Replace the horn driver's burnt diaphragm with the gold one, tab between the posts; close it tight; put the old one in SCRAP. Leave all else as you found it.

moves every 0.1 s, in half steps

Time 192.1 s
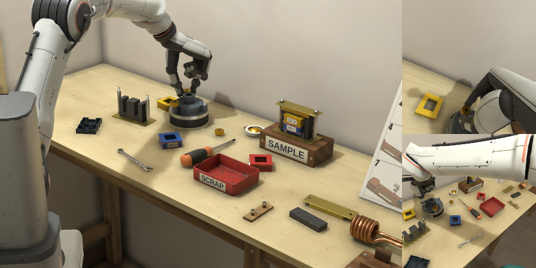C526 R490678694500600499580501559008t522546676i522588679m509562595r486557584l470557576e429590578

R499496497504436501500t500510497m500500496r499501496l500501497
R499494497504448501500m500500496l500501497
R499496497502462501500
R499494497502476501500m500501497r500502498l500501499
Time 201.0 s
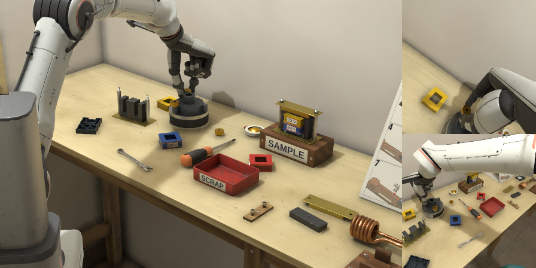C526 R490678694500600499563501578008t521546676i522588678m510562591r486558581l469559573e431588574

R499494497503464499500i502487496m499501498r500502498l500501499
R499494497502480501500
hold
hold
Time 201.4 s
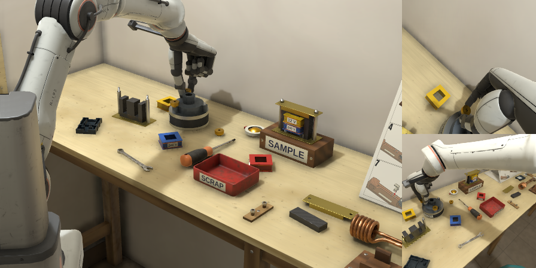C526 R490678694500600500553500585008t521546676i522588678m509563590r486560580l469559572e433588573

R499496497502506501500t501510497i502489497r499501499
R499496497500516500500t501504499i501495499
R497496497499534502500t500499500i500501500r500499500
R497496497499548502500r501499500
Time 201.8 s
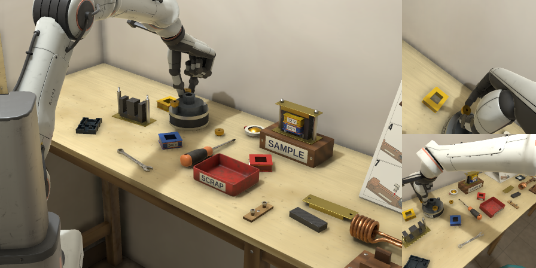C526 R490678694499600500568501574010t521546676i522590679m509563590r486560580l469560572e432588573

R498494499500554500500t500498500i499501500
R501496498499560497500t500497500i499501499
R501498498498564499500t500496500i499503499
R498500499498564499500t500495500i500505500m500500503r500499506l501497504
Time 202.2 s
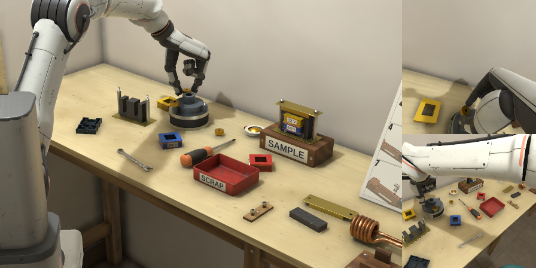C526 R490677694499600501593501536014t521542676i521592678m509563590r487560580l469559573e429591579

R498500499496564499500i500503500m500498510r499498505l500498503
R498500499496564499500m500499507r499498510l501497508
R501500498496562499500i500499500l501499505
R501502498498556499500m500500503r500500506l501499503
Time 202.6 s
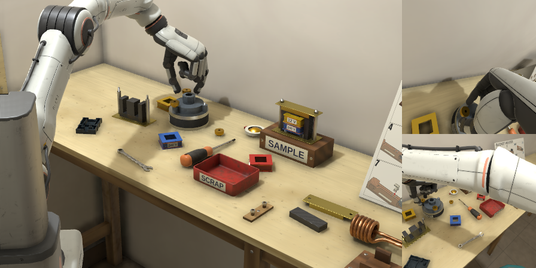C526 R490677694500600501599500490018t521539676i521595678m509562597r486557590l470556580e428602590

R501502498497552501500m500500503r500500503l500500502
R499504497497544501500m500500503r500500503l500500502
R497506497497532501500m500500503l500500502
R497504497497518501500m500500503l501500503
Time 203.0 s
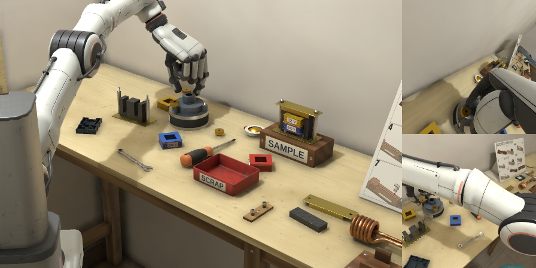C526 R490677694500600501592500462018t521539676i522595678m509561601r486557594l469556582e430619601

Rm500500503
Rm500500503
R499500496m500500503
Rm500501503
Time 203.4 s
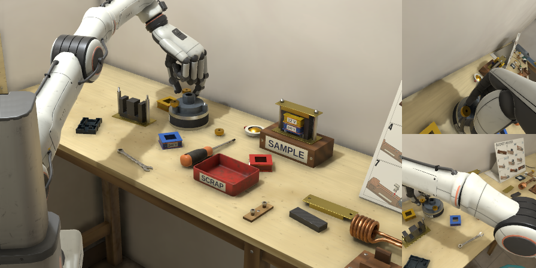C526 R490678694500600500592500461017t521539676i522595678m509561604r486557594l470556584e431622603

hold
Rt501502500i500497500
Rt500504500i500495500
Rt500504500i500495500
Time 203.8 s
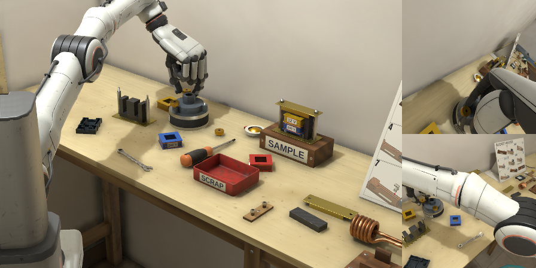C526 R490678694500600500592500461013t521542676i522592678m509562606r486557594l470556584e431622603

Rt500504500i500494500
R499498497500498500500t500504500i500494500
Rt500499500i500494500
R501498498500496500500t500501499i500497499
